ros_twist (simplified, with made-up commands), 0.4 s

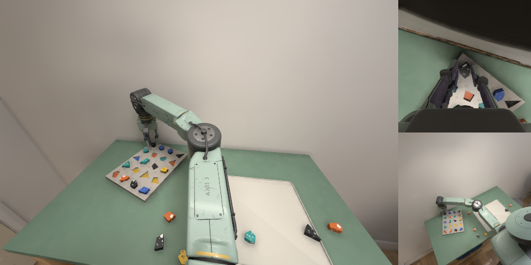R 830 321 42, 12 3 -99, 26 -96 0, 28. Base. Camera 245 10 491, 84 10 -54, 11 -99 0

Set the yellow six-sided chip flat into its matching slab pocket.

twist: {linear: {x: 0.000, y: 0.000, z: 0.064}, angular: {x: 0.00, y: 0.00, z: 0.00}}
gripper: {position: 0.028}
cmd_vel: {linear: {x: 0.000, y: 0.000}, angular: {z: 0.000}}
